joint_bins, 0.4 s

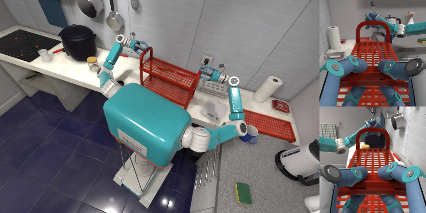R joints 59 44 -28 87 -40 61 -104, 499 -82 357, -10 99 0, 70 7 -71, 25, tips 0 -18 122, 18 0 122, 0 21 122, -21 0 121. L joints 34 57 10 85 140 -86 81, 456 341 357, 10 -99 0, -71 -7 70, 25, tips 0 18 122, 18 0 122, 0 -21 123, -21 0 122. Torso joints 418. Base. Camera -355 -247 971, 55 28 -79, 55 -83 9

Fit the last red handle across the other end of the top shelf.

125 126 128 124 128 131 123 20 128 129 127 127 128 127 128 127 127 129 128 127 126 124 126 127 125 128 123 20 128 122 123 121 128 119 128 135 119 134 128 120 128 128 128 128
